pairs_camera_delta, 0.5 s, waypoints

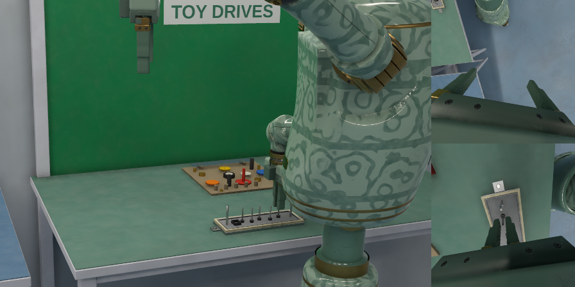R 175 167 1987, -3 96 27, 40 26 -88, 12. L -126 -149 1292, -3 96 27, 4 28 -96, 110. Base. Camera 1550, 3 -96 -27

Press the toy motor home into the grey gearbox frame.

R: position x=+0 y=-13 z=-3 rotation rx=+0.0 ry=-0.2 rz=-0.4 grip=+1 | L: position x=+0 y=+0 z=+0 rotation rx=+0.0 ry=+0.0 rz=+0.2 | base forward=+0 left=+0 turn_left=+0.0
